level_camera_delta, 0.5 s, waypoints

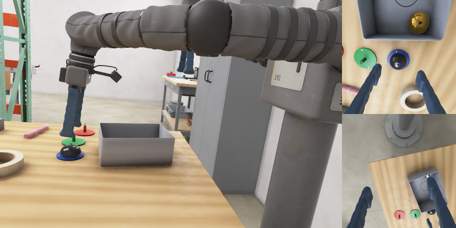R 50 15 819, 0 100 0, 12 0 -99, 124. L -250 194 621, -12 99 -2, 18 0 -98, 80. Camera 282, 2 21 98, 99 -11 0

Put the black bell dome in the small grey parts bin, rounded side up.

R500500500 L498565503500500500489
